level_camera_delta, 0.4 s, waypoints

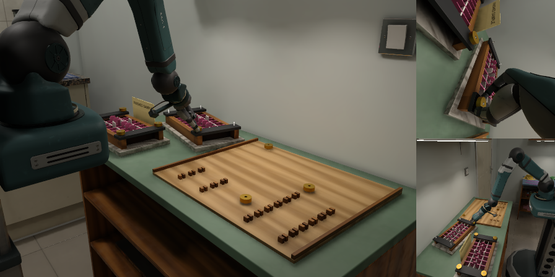R -42 356 1134, 51 85 12, -14 -6 99, 10, tips 15 29 124, 16 65 125, 6 44 66. Base. Camera 1254, 0 33 94, 100 1 0

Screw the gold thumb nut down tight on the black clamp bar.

R505499501501537537490t504526490i504473489m500501497 B500500500
